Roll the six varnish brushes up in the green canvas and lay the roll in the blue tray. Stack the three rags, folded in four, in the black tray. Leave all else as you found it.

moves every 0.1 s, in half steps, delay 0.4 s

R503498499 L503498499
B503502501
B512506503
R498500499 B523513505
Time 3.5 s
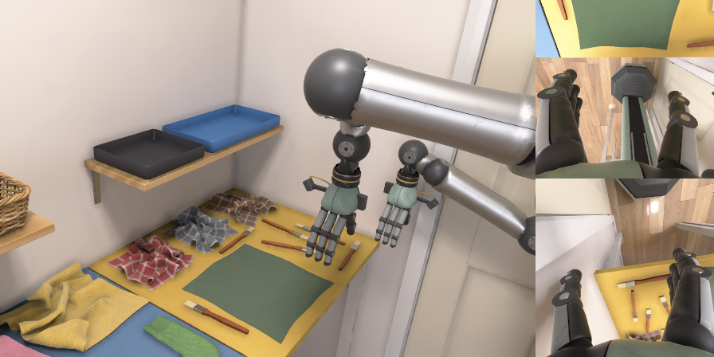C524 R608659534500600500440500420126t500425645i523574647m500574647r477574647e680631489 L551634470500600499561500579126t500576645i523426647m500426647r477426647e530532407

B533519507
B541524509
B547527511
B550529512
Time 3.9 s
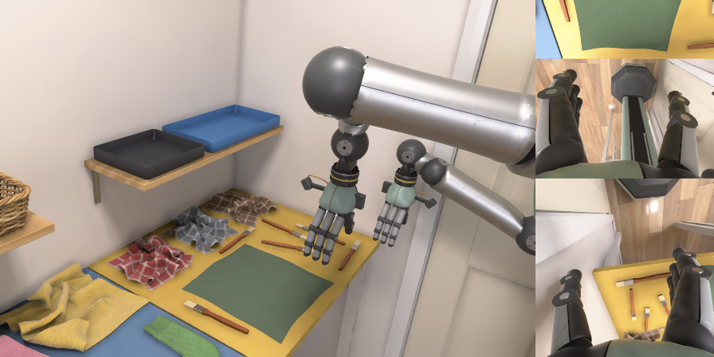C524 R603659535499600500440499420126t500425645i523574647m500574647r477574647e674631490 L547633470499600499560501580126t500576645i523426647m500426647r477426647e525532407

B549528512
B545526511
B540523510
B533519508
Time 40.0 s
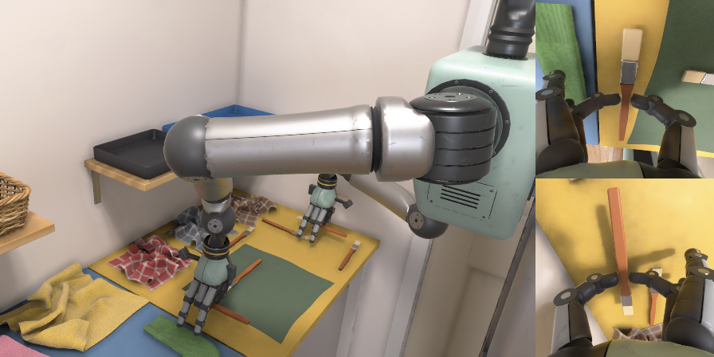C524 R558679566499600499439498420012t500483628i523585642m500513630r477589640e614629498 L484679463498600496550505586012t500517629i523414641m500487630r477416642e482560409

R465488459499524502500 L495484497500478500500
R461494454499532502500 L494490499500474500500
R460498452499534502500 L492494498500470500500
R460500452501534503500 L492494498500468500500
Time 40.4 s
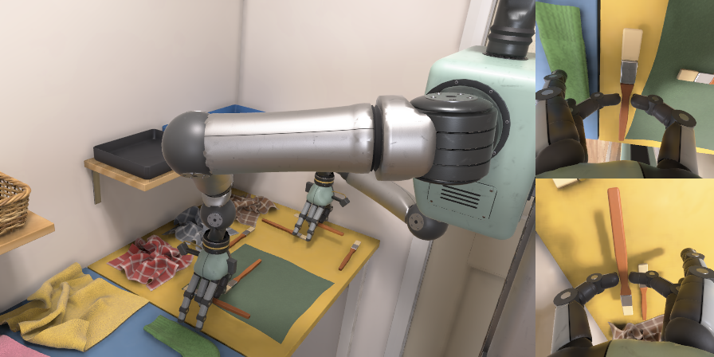C524 R553675560498600499435498424012t500483628i523583643m500513630r477589640e612629495 L483675463498600496545505589012t500517629i523416642m500487630r477417643e481558407

R459498453501534503500 L493494501500470500500
R459498453498536504500 L493494501500470500500
R459498453498534504500 L493494501500470500500
R458498451501534503500 L492494498500470500500
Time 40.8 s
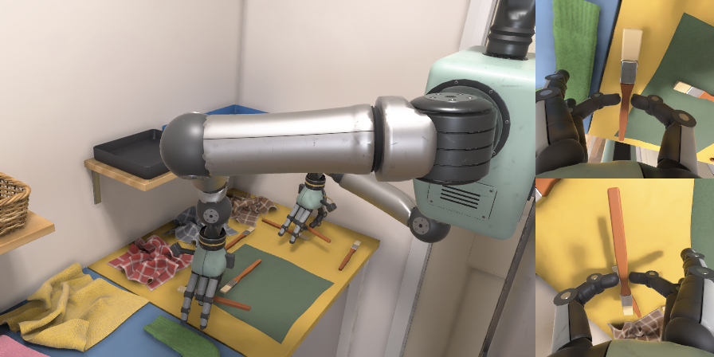C524 R544675549497600499418497443012t500483628i523583643m500513630r477589640e614630493 L481673463499600496524504597012t500517629i523418643m500487630r477418643e481558406

R459498453501534503500 L492496498500470500500
R459498453498536504500 L491494500500470500500
R459498453498536504500 L493494501500470500500
R458498451501534503500 L493494501502470501500
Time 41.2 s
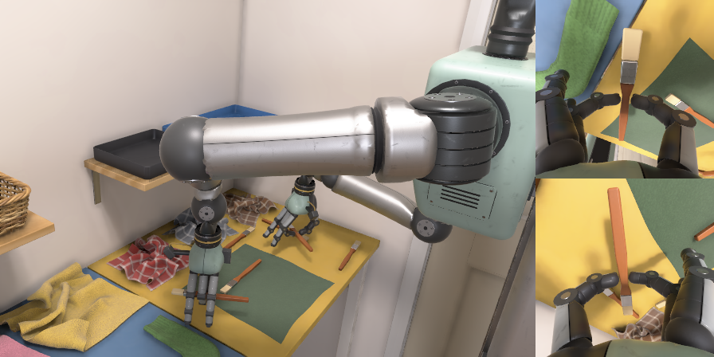C524 R535675539495600500406495467012t500483628i523583643m500513630r477589640e614630494 L479673463500600495501505600012t500517629i523418643m500487630r477418643e481560405

R460498452501534503500 L492494498500470500500
R459498453500534504500 L492494498500470500500
R457498452498536504500 L493494501500470500500e500498504
R459498453498536504500 L494494499499470502500
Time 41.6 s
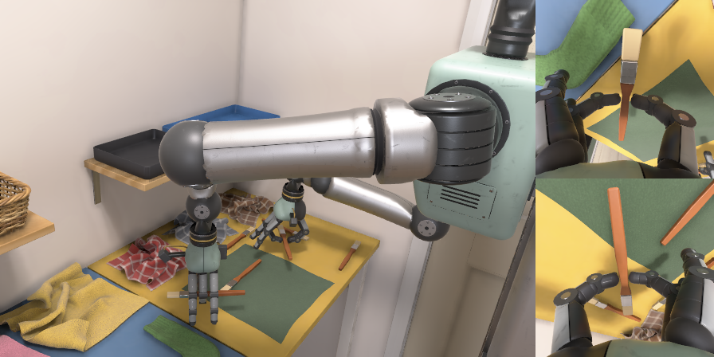C524 R525675528494600501400494493012t500483628i523583643m500513630r477589640e613629496 L477672463501600496478504598012t500517629i523418643m500487630r477418643e481561404

R458498451500534504500 L493494501500470500500
R460498452501534503500 L494494499500470500500
R459498453499534502500 L494494499500470500500
R462502457498532504500 L493494501500470500500
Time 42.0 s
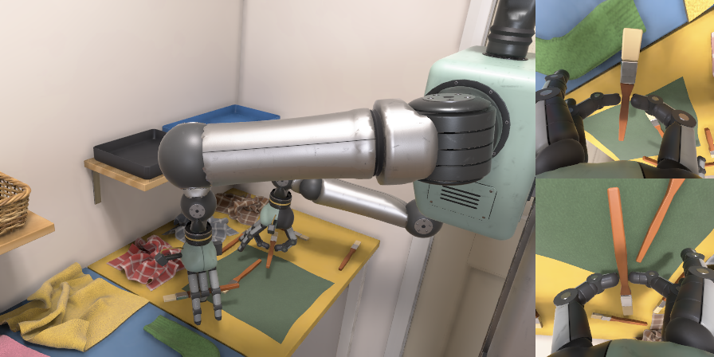C524 R516675518492600503403492521012t500483628i523583643m500513630r477589640e608628498 L475671463502600496456504590012t500517629i523418643m500487630r477418643e481561403

R465506459500528504500 L493494501500470500500
R477518470501520503500 L494494499500470500500
R487530482499512502500 L494494499500470500500
R497534494499506502500 L494494499500472500500
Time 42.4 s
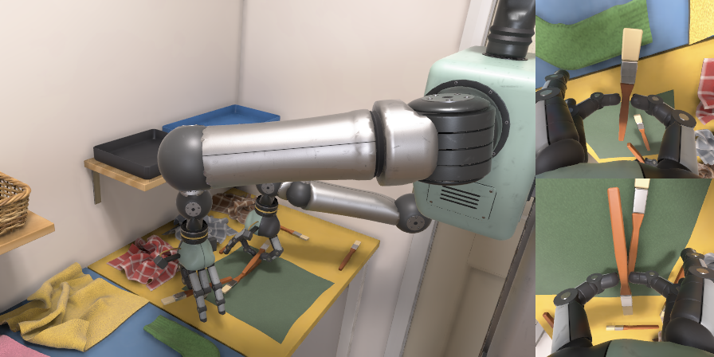C524 R508675509492600505410491542012t500483628i523583643m500513630r477589640e603627499 L473670463503600497439504579012t500517629i523418643m500487630r477418643e481561402

R501530498 L495494502500476500500
R503522499500500500500 L497496501500482500500
R502512501 L500496500500488500500
R502504501 L500498500
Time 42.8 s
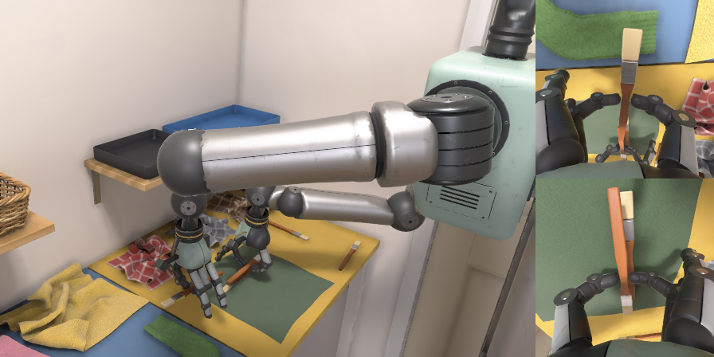C524 R503680503491599506417490554012t500483628i523583643m500513630r477589640e598625498 L471669463504600497423504563012t500517629i523418643m500487630r477418643e481562401

L502498501499498502500
hold
hold
hold
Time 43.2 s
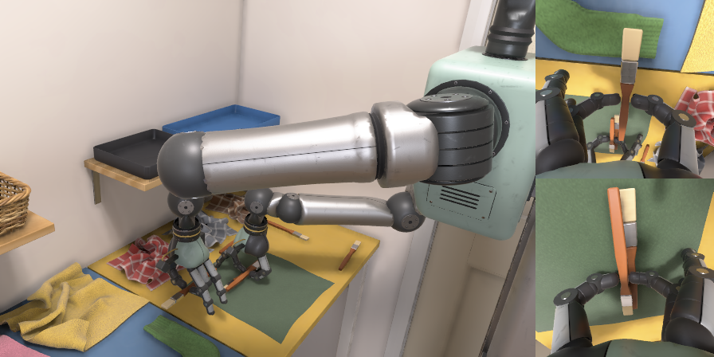C524 R503685503491599506417490555012t500483628i523583643m500513630r477589640e598625497 L470669463504600498415504553012t500517629i523418643m500487630r477418643e481563401

hold
R504498502
R505498503 L504496502
hold
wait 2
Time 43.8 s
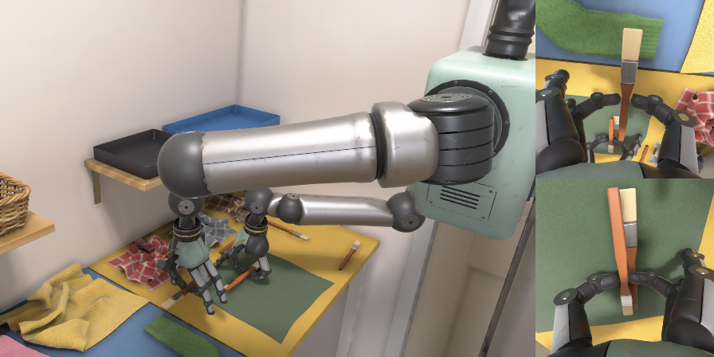C524 R503685503491599506417490554012t500483628i523583643m500513630r477589640e598625497 L470669463503600498415504553012t500517629i523418643m500487630r477418643e481563401

R505498498
R506498497
R506498497
hold
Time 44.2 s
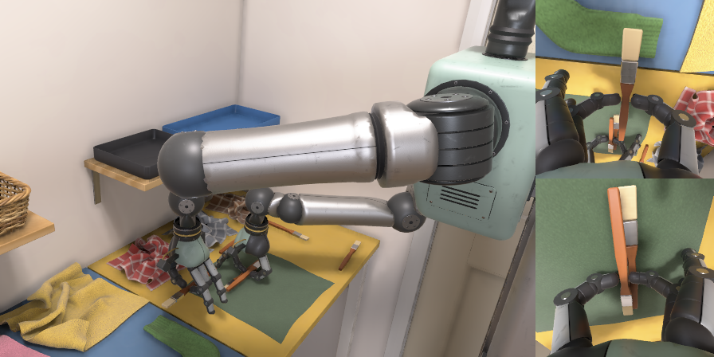C524 R503685503491599506417490554012t500483628i523583643m500513630r477589640e598625497 L470669463503600498415504553012t500517629i523418643m500487630r477418643e481563401

hold
hold
Rt500502499m500498499r500501499
Rt500499500m500499500r500501500
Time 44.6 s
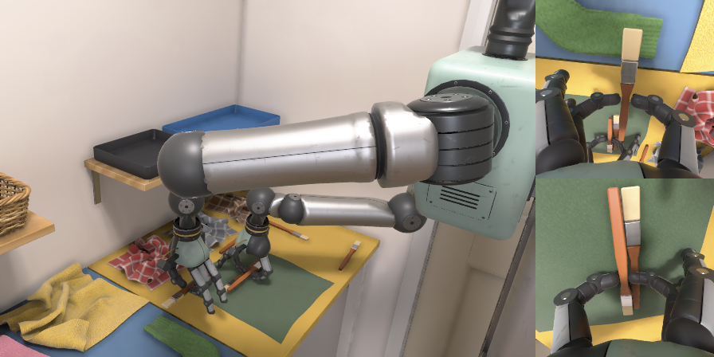C524 R504685502491599506417490554012t500483628i523583643m500513630r477589640e599625497 L470669463503600498415504553012t500517629i523418643m500487630r477418643e481563401

Rm500501500
Rt500499500r500501499
Rt500499500m500501500
Rt500498500m500501500
Rt500494500i500501499m500506499r500501499
Rt500495500i500510494r500507495
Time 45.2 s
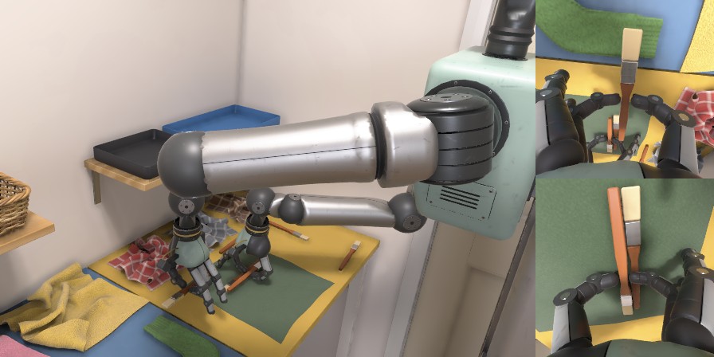C524 R504685502491599506417490554014t500482629i523583643m500514631r477589640e599625497 L470669463503600498415504553012t500517629i523418643m500487630r477418643e481563401

Rt500497500i500513492m500505500r500510492
Ri500513492r500511492
Ri500511492r500508494
Ri500508494r500505496
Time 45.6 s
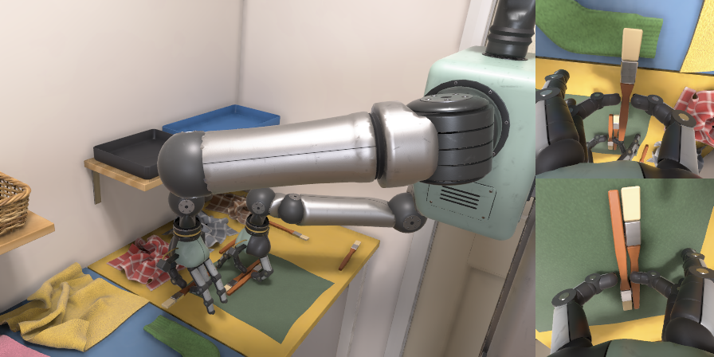C524 R504685502491599506417490554020t500479629i523583642m500517630r477589640e599625497 L470669463503600498415504553012t500517629i523418643m500487630r477418643e481563401

hold
Rr500501499
Ri500501499
hold
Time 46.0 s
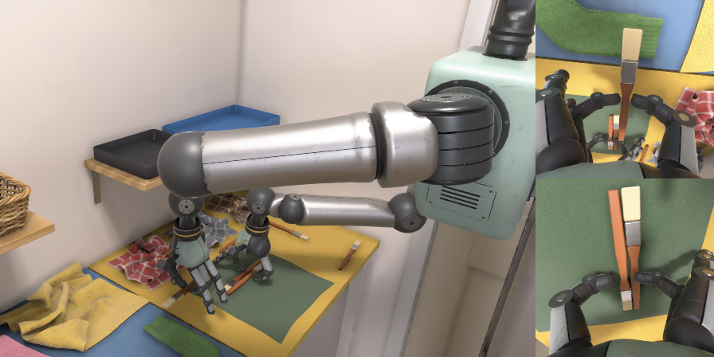C524 R504685502491599506417490554025t500477628i523598633m500520630r477601631e599625497 L470669463503600498415504553012t500517629i523418643m500487630r477418643e481563401

Rr500502498
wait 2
R504492502
R504482502
R506470501
R513462505
R531466514
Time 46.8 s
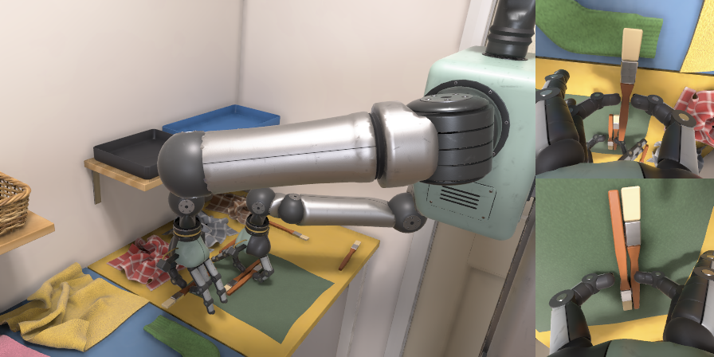C524 R504684503491599506417490554025t500477628i523601630m500520631r477601631e599625497 L470669463503600498415504553012t500517629i523418643m500487630r477418643e481563401

R550474524498498499500 L504498500
R569486532 L508498506
R580494538499498497500 L513500514
R587496541500496496500 L524502527
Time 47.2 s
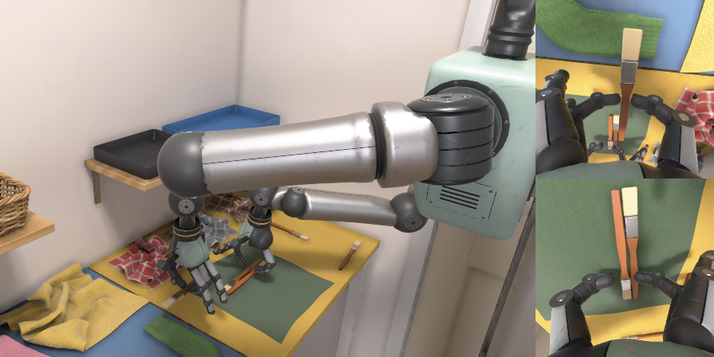C524 R507677504491599506417489554025t500477628i523601630m500520631r477601631e602626499 L470669463503600498415504553012t500517629i523418643m500487630r477418643e481563401

R585496540497496496500 L534502538
R585498540497498496500 L541504551
R585498540499498497500 L544506557
R585498540499498497500 L548506559
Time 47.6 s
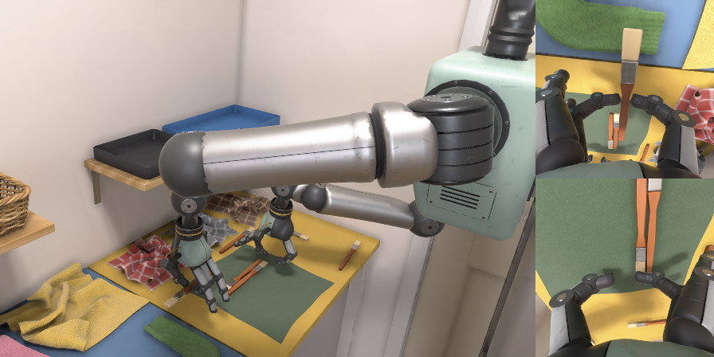C524 R521675511492600505416491553025t500477628i523601630m500520631r477601631e612629500 L472669465503600497415504553012t500517629i523418643m500487630r477418643e481563402

R583498540499498497500 L550504560
R585498540500498496500 L550506560
R584498538500496496500 L549506558
R586498539499496497500 L549506558
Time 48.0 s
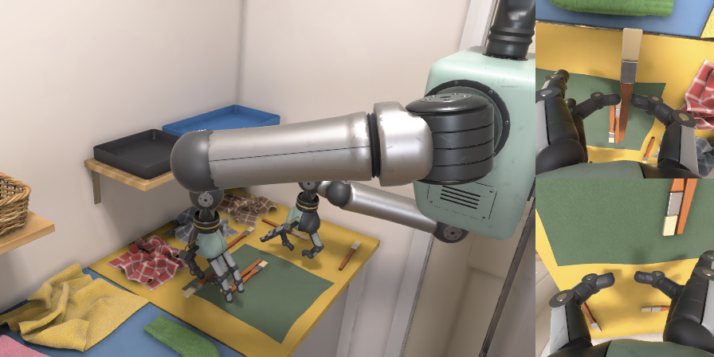C524 R541675521494600503414493551025t500477628i523601630m500520631r477601631e631631496 L482671478503600497415504553012t500517629i523418643m500487630r477418643e484567415

R584496538499498497500 L547506557
R582496537499498497500 L542510549
R581500536499498497500 L533514540
R567508531499498497500 L521518525
